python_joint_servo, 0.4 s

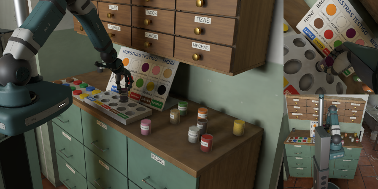R joints -81 39 110 -5 0, 134 569 941, 0 0 -100, 15 99 0, 37, tips 15 21 124, 22 74 125, 4 74 125. Torso joints 707. Base. Camera 893 -644 1500, -44 81 -38, 88 47 0
arm.servo_j([-1.415, 0.677, 1.911, -0.093, -0.004])
arm.gripper.move(0.037)
arm.move_thumb(0.015, 0.021, 0.124)
arm.move_index(0.022, 0.074, 0.125)
arm.move_middle(0.004, 0.074, 0.125)
torso.move(0.707)
base.move(0.000, 0.000, 0.000)

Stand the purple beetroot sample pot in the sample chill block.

arm.servo_j([-1.417, 0.684, 1.918, -0.109, 0.001])
arm.gripper.move(0.022)
arm.move_thumb(0.018, 0.047, 0.117)
arm.move_index(0.021, 0.057, 0.121)
arm.move_middle(0.004, 0.065, 0.122)
